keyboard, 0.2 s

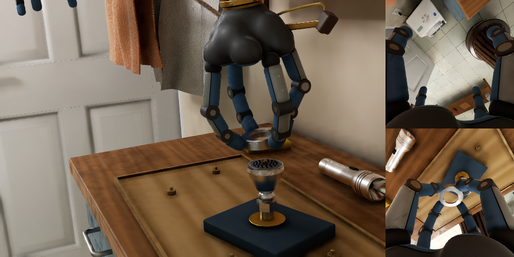R 87 202 723, 12 99 4, -93 12 -34, 53, tips 0 -33 179, 37 0 179, 0 39 179, -35 0 179. L -406 7 1304, 7 100 -2, 46 -5 -89, 195, tips 0 110 179, 110 0 179, 0 -110 179, -110 0 179. Camera 355, -2 26 97, 100 7 0

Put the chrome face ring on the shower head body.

R> a2 r3 s22 k2 q2 j5 x15
